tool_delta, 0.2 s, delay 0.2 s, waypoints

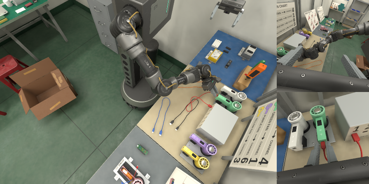R 518 828 397, 59 63 -51, -65 0 -76, 18. L 450 471 667, -48 39 -79, -86 -3 51, 110. Base. Camera 894, -2 89 45, 100 2 0

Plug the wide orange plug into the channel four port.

R523498459514500489508 L500500500500500500444
